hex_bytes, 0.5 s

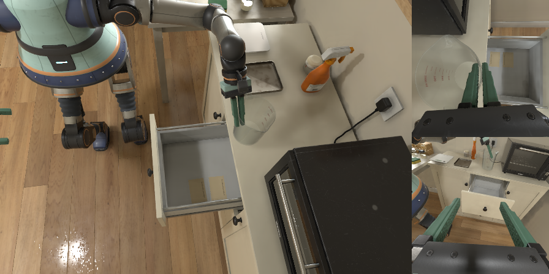R -477 652 320, 92 33 21, 24 -6 -97, 80. L 157 722 394, 21 83 -51, -95 7 -29, 6. Camera 1104, 7 90 42, 100 -7 0

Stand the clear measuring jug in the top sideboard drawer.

80080080080080080000080D8027F8800800800FE9
